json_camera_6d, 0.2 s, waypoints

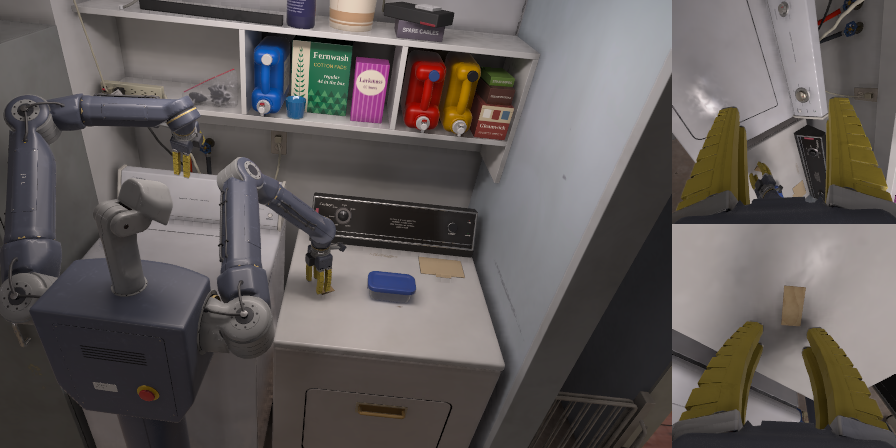R -65 215 1624, -8 83 56, 49 52 -70, 53. L -458 -209 1436, -18 36 92, 24 -89 39, 100. Camera 2028, 8 -83 -55
{"right": {"position": [-0.065, 0.215, 1.624], "rotation": [0.867, -0.218, 0.447, 0.491, 0.519, -0.699], "gripper": 0.053}, "left": {"position": [-0.458, -0.209, 1.436], "rotation": [-0.954, -0.291, -0.074, 0.241, -0.888, 0.393], "gripper": 0.100}}

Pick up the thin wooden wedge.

{"right": {"position": [-0.065, 0.223, 1.625], "rotation": [0.862, -0.216, 0.458, 0.499, 0.515, -0.697], "gripper": 0.040}, "left": {"position": [-0.458, -0.208, 1.437], "rotation": [-0.953, -0.296, -0.067, 0.248, -0.886, 0.392], "gripper": 0.100}}
